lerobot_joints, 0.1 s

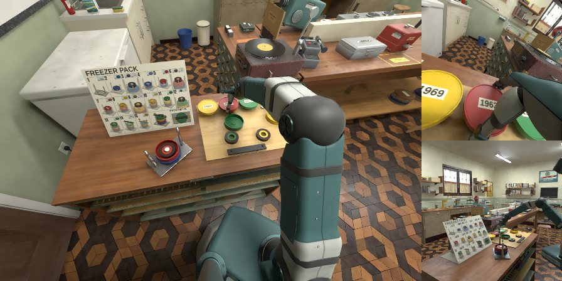R joints -37 37 85 19 23, 590 431 863, -8 23 -97, 95 33 0, 96, tips 15 -15 122, 21 109 123, 4 108 125. Torso joints 481. Base. Head 30 56. Camera 2 208 1421, 49 28 -83, 49 -87 0
{"j1.pos": -36.8, "j2.pos": 36.6, "j3.pos": 84.9, "j4.pos": 19.2, "j5.pos": 22.5, "grip.pos": 100, "thumb_x.pos": 15.5, "thumb_y.pos": -15.4, "thumb_z.pos": 121.9, "index_x.pos": 21.4, "index_y.pos": 108.8, "index_z.pos": 122.8, "middle_x.pos": 4.1, "middle_y.pos": 108.3, "middle_z.pos": 124.5, "t1.pos": 481.0, "forward.pos": 0.0, "left.pos": 0.0, "turn_left.pos": 0.0, "pan.pos": 29.7, "tilt.pos": 55.9}

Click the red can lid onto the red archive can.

{"j1.pos": -36.8, "j2.pos": 36.6, "j3.pos": 84.9, "j4.pos": 19.2, "j5.pos": 22.5, "grip.pos": 100, "thumb_x.pos": 15.4, "thumb_y.pos": -13.2, "thumb_z.pos": 123.0, "index_x.pos": 21.4, "index_y.pos": 107.7, "index_z.pos": 123.9, "middle_x.pos": 4.1, "middle_y.pos": 102.7, "middle_z.pos": 125.8, "t1.pos": 481.0, "forward.pos": 0.0, "left.pos": 0.0, "turn_left.pos": 0.0, "pan.pos": 29.6, "tilt.pos": 55.9}
